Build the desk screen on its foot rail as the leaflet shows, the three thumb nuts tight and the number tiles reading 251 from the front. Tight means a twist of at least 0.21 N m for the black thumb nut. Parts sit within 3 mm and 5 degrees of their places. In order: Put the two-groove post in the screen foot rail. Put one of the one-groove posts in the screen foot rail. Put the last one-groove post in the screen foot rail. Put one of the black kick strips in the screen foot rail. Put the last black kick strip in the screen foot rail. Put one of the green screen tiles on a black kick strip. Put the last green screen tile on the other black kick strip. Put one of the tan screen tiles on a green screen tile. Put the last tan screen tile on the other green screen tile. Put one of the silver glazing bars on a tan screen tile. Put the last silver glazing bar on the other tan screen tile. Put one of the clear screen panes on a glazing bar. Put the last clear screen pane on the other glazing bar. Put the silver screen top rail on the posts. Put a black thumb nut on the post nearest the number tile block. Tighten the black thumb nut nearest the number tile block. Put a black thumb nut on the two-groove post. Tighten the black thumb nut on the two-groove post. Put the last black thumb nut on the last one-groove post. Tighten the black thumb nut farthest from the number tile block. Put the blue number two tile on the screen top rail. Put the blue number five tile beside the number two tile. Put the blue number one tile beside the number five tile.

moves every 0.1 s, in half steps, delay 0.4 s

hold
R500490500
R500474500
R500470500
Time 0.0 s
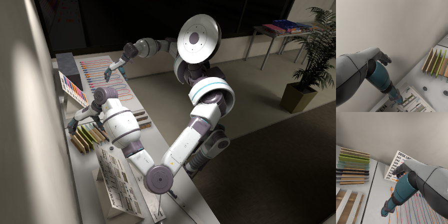C539 R417701591500600501402500481119t521487652i530630654m506630655e519662683 L408692443500600500598500520119t521514652i530370654m506370654e502692373

R500482500
hold
R500500500
hold
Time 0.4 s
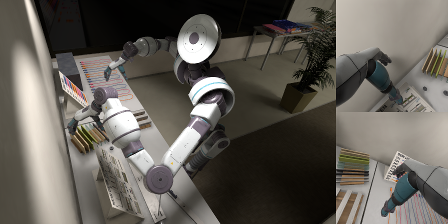C539 R417697591500600501402500481119t521487652i530630654m506630655e518659683 L408692443500600500598500520119t521514652i530370654m506370654e502692373

B499500499
B492498493
B481495481
B467492467
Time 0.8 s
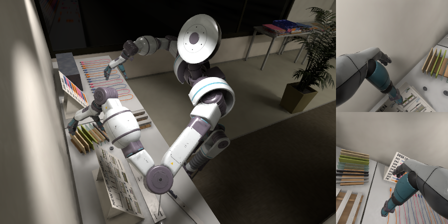C539 R417696591500600501402500481119t521487652i530630654m506630655e518658683 L408692443500600500598500520119t521514652i530370654m506370654e502692373

B454489455
B444487447
B437486440
B434486437
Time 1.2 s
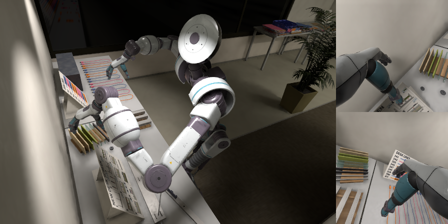C539 R425697600501600501401501485119t521487652i530630654m506630655e532658688 L409693452501600501599499515119t521514652i530370654m506370654e502692379

B433486436
B436486439
B442488444
B452489453
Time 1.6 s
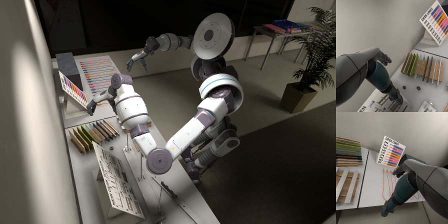C539 R465697633500600500400500501119t521487652i530630654m506630655e583659702 L425692490500600500600500499119t521514652i530370654m506370654e503692402

B463492463
B476494476
hold
hold
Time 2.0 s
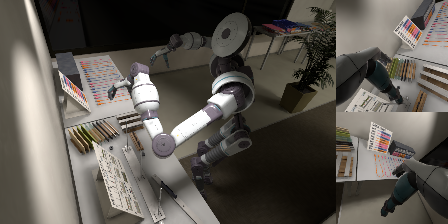C539 R508696658499600500401499517119t521486652i530630654m506630655e634659707 L446691523500600500599500484119t521514652i530370654m506370654e508692423

hold
hold
hold
hold
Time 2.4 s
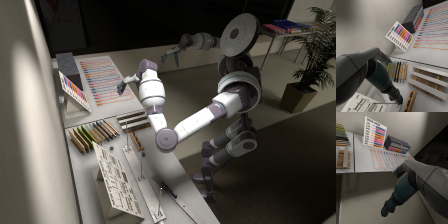C539 R519696663499600500402499521119t521486652i530630654m506630655e648659707 L452691530499600500598501479119t521514652i530370654m506370654e510692429

hold
hold
hold
hold
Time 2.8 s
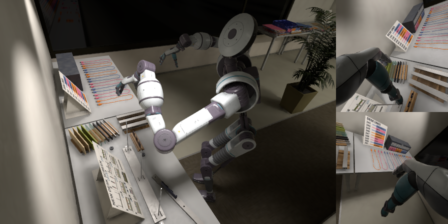C539 R518696663500600501402500521119t521486652i530630654m506630655e647658707 L451692530500600500598500479119t521514652i530370654m506370654e510692429

hold
Lm500501500
Li497500500m500518500
Li495500500m500549485
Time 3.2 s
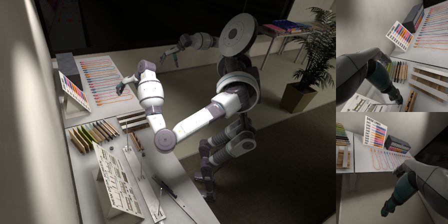C539 R518696663500600501402500521119t521486652i530630654m506630655e648658707 L451692530500600500598500479119t521514652i530370654m506370654e510692429

Li493500499m502566457
Lm503552443
Lm503524457
Li499500500
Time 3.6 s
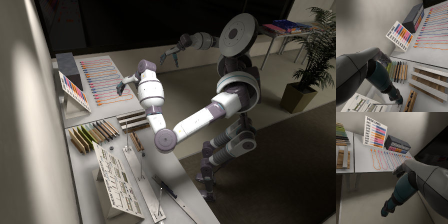C539 R519696663500600501402500521119t521486652i530630654m506630655e648658707 L451692530500600500598500479111t521514652i527371653m506394652e510692429

Lm500501494
hold
hold
L516538516500514500500t500499500i499506501
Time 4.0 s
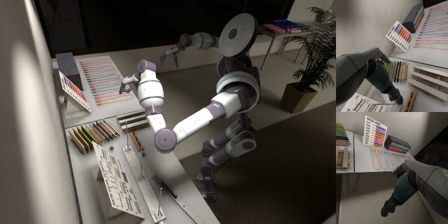C539 R518696663500600501402500521119t521486652i530630654m506630655e648658707 L451692530500600500598500479086t521514652i522370653m509446595e510692429

L532576531500528500500t500496501i499510502
L542604539501534498500t500493501i500512501
L542600539501534498500t500491501i500511501
L542600539501536498500t500490500i500511500
L541600541502536501500t500490500i500510500e532540485
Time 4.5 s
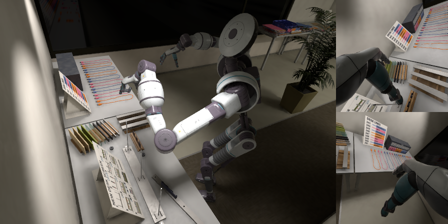C539 R518696663500600500402500521119t521486652i530630654m506630655e648658707 L453696532500600500596500474083t522513652i521375654m508446593e512696428

L541600541502536501500t500490500i500511500e532536487
L543600541503536499500t500489500i500511500
L541598541503536499500t500489500i500511500
L541600541503534499500t500489500i500505500
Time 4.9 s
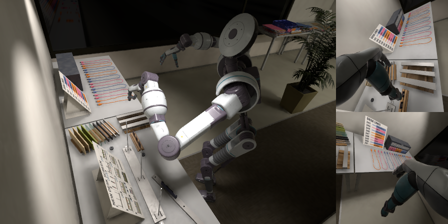C539 R518696663500600500402500521119t521486652i530630654m506630655e648658707 L461716540501600499587499451063t522501653i521390655m508446593e519705426

L541600541503534499500t500489500i500504500
L541600541503536499500t500497500i501505499
L542600539500536500500t500487499i502517498m500500497
L539594536500534500500t499500500i499500500m500500501e513526513
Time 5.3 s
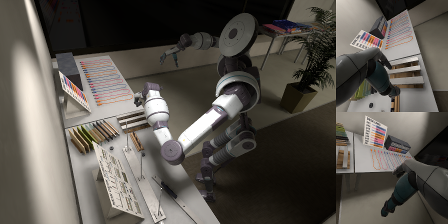C539 R518696663500600501402500521119t521486652i530630654m506630655e648658707 L469736548501600499573499431043t522488653i521404655m508446593e524712425

L531572529502524501500t500501500i499496501m500500501e508518509
L517542518502514501500t500502501i499492501e504510506
L510520509503508499500t500499500
L503508503
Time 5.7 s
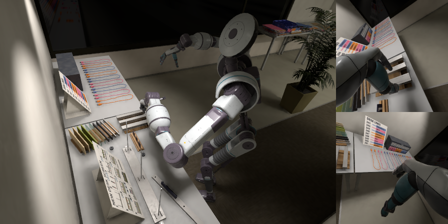C539 R518696663500600501402500521119t521486652i530630654m506630655e648658707 L478756556501600499554499416027t522477653i523414654m509446591e527719428

L502506501i500499500
L500502500500500500500
hold
hold
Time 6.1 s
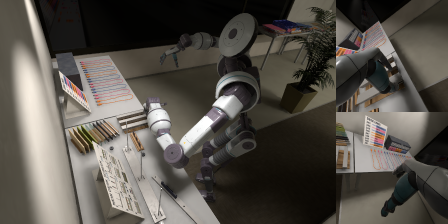C539 R518696663500600501402500521119t521486652i530630654m506630655e648658707 L481764559501600500545499411032t521478653i522407655m509446593e528720429

L496528494497500501500
L493552489
L495562490
L496546494
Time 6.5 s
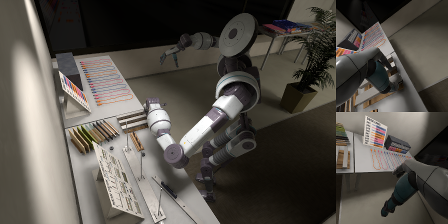C539 R518696663500600501402500521119t521486652i530630654m506630655e648658707 L481765559501600500545499411032t521478653i522406655m509446593e528721429

L501532498
L500522500
L499510502
L500504500
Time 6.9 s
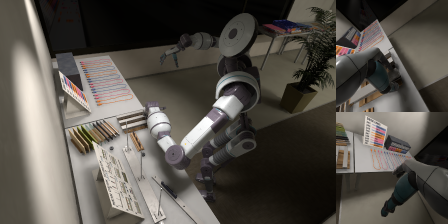C539 R518696663500600501402500521119t521486652i530630654m506630655e648658707 L480775558501600499545498411032t521478653i522406655m509446593e531723429

hold
hold
hold
Lt500497500i500504500
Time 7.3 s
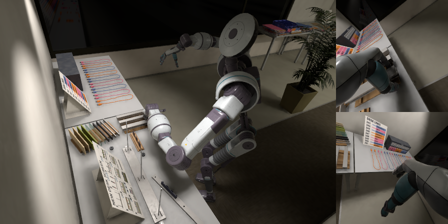C539 R518696663500600501402500521119t521486652i530630654m506630655e648658707 L480778558501600499545499411032t521478653i522406655m509446593e532724429

Lt500495500i500505500
Li500505500
Lt500496500i500501500
Lt500497500i500499500
Lt500497500
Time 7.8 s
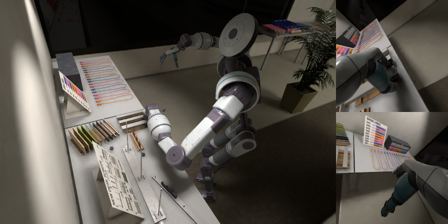C539 R518696663500600501402500521119t521486652i530630654m506630655e648658707 L480778558501600499545499411028t522475653i522409655m509446593e532724429

Lt500496500
Lt500496500
Lt500496500
Lt500496500
hold
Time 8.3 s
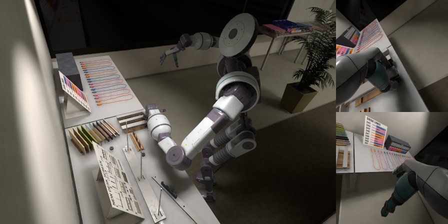C539 R518696663500600501402500521119t521486652i530630654m506630655e648658707 L480778558501600499545499411023t522471653i522409655m509446593e532724429

Lt500497500
Lt500497500
hold
Lt499500500i500503500
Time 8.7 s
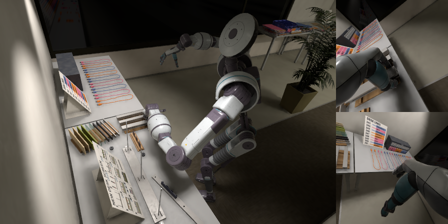C539 R518696663500600501402500521119t521486652i530630654m506630655e648658707 L480778558501600499545499411018t522466653i522409655m509446593e532724429

Lt500497499i501507499m500500498
Lt500492498i501511498m500501496
Lt500491497i501510498
Lt501490497i501510498m500500496
Lm500500496
Lm500500496
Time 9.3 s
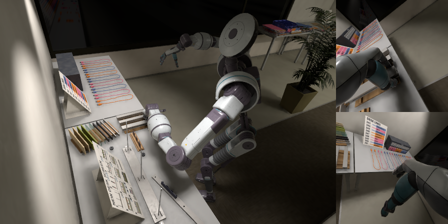C539 R518696663500600501402500521119t521486652i530630654m506630655e648658707 L480778558501600499545499411015t522464653i522411655m509446592e532724429

Lm500500496
hold
L498492499m500500496
L492456498
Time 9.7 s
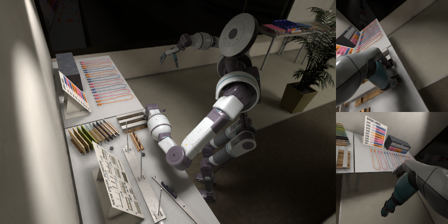C539 R518696663500600501402500521119t521486652i530630654m506630655e648658707 L480778558501600499545499411014t522463653i522412654m509446586e532724429

L485414495m500499497
L476390490
L471392486
L460396481m500499499e463448492
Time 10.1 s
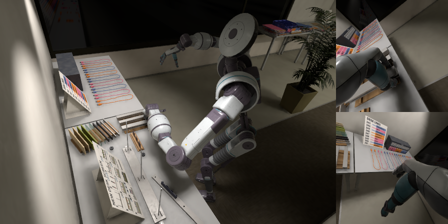C539 R518696663500600501402500521119t521486652i530630654m506630655e648658707 L480777558501600499545499411014t522463653i522412654m509446582e531724428

L452398478
L442404473
L436410471
L438410471
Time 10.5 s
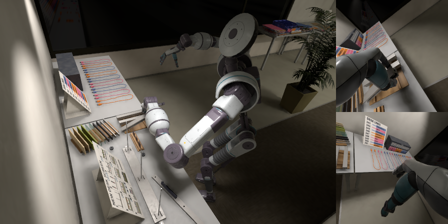C539 R518696663500600500402500521119t521486652i530630654m506630655e648658707 L476759556500600499545499411015t522463653i522412654m509445580e527717427

L445404474
L456398479
L465400484
L482432492
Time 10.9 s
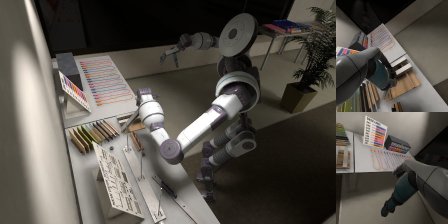C539 R518696663500600501402500521119t521486652i530630654m506630655e648658707 L463737550501600499545499411015t522463653i522412654m509444579e519705426

L492472498498502499500e489480501
L500498500
hold
hold
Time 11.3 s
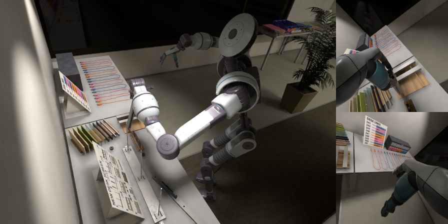C539 R518696663500600501402500521119t521486652i530630654m506630655e648658707 L455718546501600499545499411015t522463653i522412654m509444579e514697427

L508476463t502485496i502514497
L516454425503500499500t502483495i503517496
L519438397503498499500
L521442395501500496500i502517496
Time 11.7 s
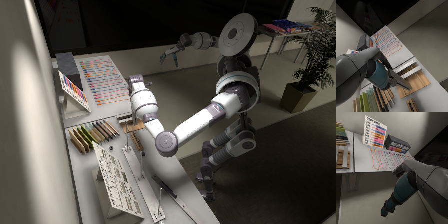C539 R518696663500600501402500521119t521486652i530630654m506630655e648658707 L454717546501600499544498410015t522463653i522412654m509444579e513696427

L518444399499500496500t502483495
L517444402502500494500
L517442402
L520442399501500496500e551452433
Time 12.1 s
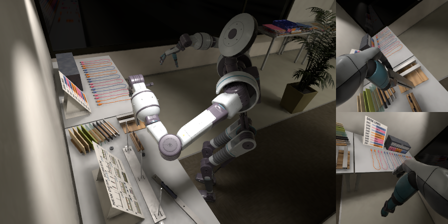C539 R518696663500600500402500521119t521486652i530630654m506630655e648659707 L457708532501600500545499411014t522463653i523412654m509444579e520690413

L520440399499500496500e553452435
L518440399500500494500e550450443
L518440401
L518442401502500494500
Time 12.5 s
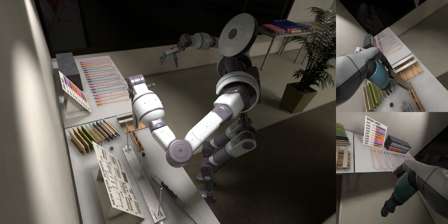C539 R518697663500600500402500521119t521486652i530630654m506630655e648659707 L461697512503600501545499411014t522463653i522412654m509444579e530682400

L518442401
L518442399501500496500
L518442399499500496500
L518442399500498494500
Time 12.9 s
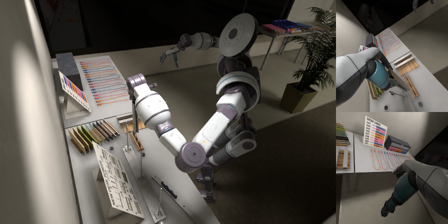C539 R518696663500600500402500521119t521486652i530630654m506630655e648659707 L465685492506600502545499411014t522463653i522412654m509444579e541673388

L519442401
L519442401501500496500
L519440401501500496500
L518440401501500496500
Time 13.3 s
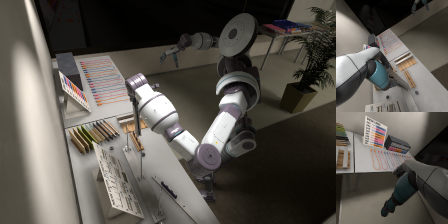C539 R518696663500600500402500521119t521486652i530630654m506630655e648659707 L469673473508600503545499411014t522463653i522412654m509444579e552664380

L518444401499500496500
L517448402499500496500
L513466420499500496500
L511484440501500496500
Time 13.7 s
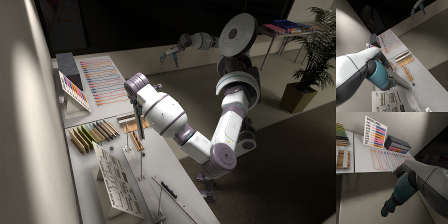C539 R518696663500600500402500521119t521486652i530630654m506630655e648659707 L473662453510599504545499411014t522463653i522412654m509444579e563655374

L508498463
L504498474
L502500488
L500502494
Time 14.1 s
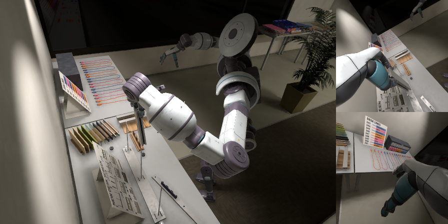C539 R518696663500600500402500521119t521486652i530630654m506630655e648659707 L476653436512599505545499411014t522463653i522412654m509444579e571650371

L501504498498500499500
hold
hold
hold
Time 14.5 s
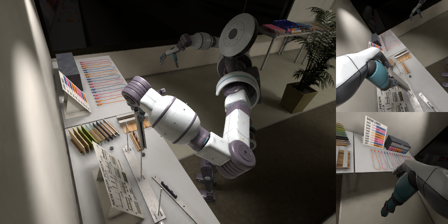C539 R518696663500600500402500521119t521486652i530630654m506630655e648658707 L477653431513599505545499411014t522463653i522412654m509444579e573648370

L512498502498500512500
L523500501494500523500e581442482
L523498501496500520500
L515498501
